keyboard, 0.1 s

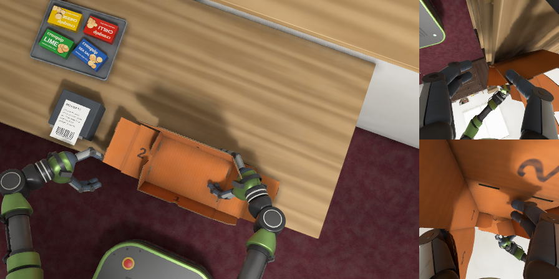R 31 1492 138, -65 66 38, -24 29 -93, 86, tips 0 -57 145, 12 45 144, -12 46 147. L -311 1472 138, 74 67 -3, 39 -41 83, 59, tips 0 39 145, 12 -38 147, -12 -38 146. Base. Camera 2309, 0 99 15, 100 0 0

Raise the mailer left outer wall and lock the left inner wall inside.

R> x15 thumb 0 2 0 index 0 -2 0 middle 0 -1 0 L> thumb 0 1 1
